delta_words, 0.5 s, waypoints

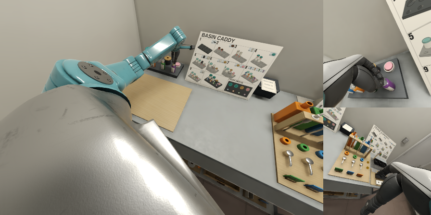R 546 275 -173, 0 100 0, 83 0 56, 96, tips 15 -12 123, 21 106 124, 4 106 125. L 88 426 679, 2 100 3, 4 2 -100, 4, tips 15 -36 123, 21 -55 125, 4 -55 125. Base. Camera 537, 0 82 57, 100 0 0

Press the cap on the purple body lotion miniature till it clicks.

R right 0 L left 1 down 17 near 2 close 4t501488497i500507498m500502499 B500500500
